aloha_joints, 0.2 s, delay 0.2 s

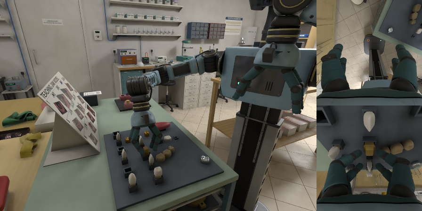R joints 67 44 -66 85 -96 79 58, 563 -178 63, 12 32 -94, -93 37 0, 31, tips 18 -24 131, 19 24 131, -19 23 131, -19 -23 131. L joints 98 34 -66 106 -74 115 -13, 398 106 280, 0 0 -100, 0 -100 0, 112, tips 19 66 131, 19 -66 131, -19 -66 131, -19 66 131. Torso joints 711. Base. Camera 868 197 418, -64 -67 -37, -72 69 0
[1.716, 0.586, -1.151, 1.850, -1.296, 2.009, -0.220, 1.00, 0.019, 0.066, 0.131, 0.019, -0.066, 0.131, -0.019, -0.066, 0.131, -0.019, 0.066, 0.131, 1.175, 0.765, -1.148, 1.483, -1.683, 1.385, 1.013, 0.28, 0.018, -0.024, 0.131, 0.019, 0.024, 0.131, -0.019, 0.023, 0.131, -0.019, -0.023, 0.131, 0.711, 0.000, 0.000, 0.000]

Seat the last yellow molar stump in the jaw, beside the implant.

[1.716, 0.586, -1.151, 1.850, -1.296, 2.009, -0.220, 1.00, 0.019, 0.066, 0.131, 0.019, -0.066, 0.131, -0.019, -0.066, 0.131, -0.019, 0.066, 0.131, 1.167, 0.765, -1.151, 1.483, -1.689, 1.375, 1.010, 0.28, 0.018, -0.024, 0.131, 0.019, 0.024, 0.131, -0.019, 0.024, 0.131, -0.019, -0.023, 0.131, 0.711, 0.000, 0.000, 0.000]
